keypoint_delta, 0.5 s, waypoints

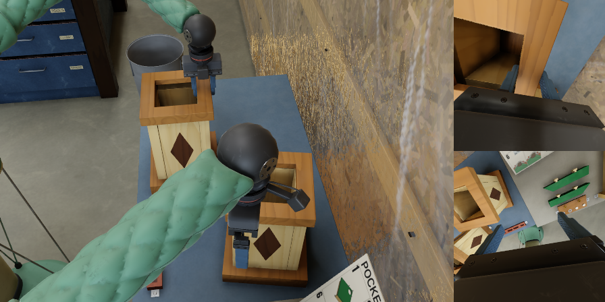R 21 664 419, 0 100 0, -12 0 -99, 110. L -85 840 1035, 0 100 0, 100 0 10, 43. Camera 1175, -1 73 68, 100 2 0

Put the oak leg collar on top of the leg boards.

R500500500 L501516500488500498508499500
